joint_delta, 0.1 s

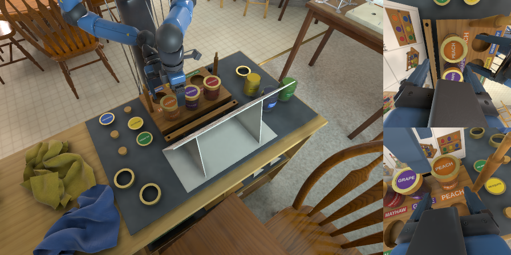R joints -38 -24 109 -45 -54 63, 413 -118 96, 78 -11 -62, -15 -99 0, 81. L joints -37 30 75 0 -104 -64, 500 -104 165, 0 0 -100, -98 20 0, 84. Torso joints 777. Base. Camera 974 -312 723, -48 26 -84, 53 85 -4

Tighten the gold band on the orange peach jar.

R544528465511528477500 L481502479504519735500 B500500500
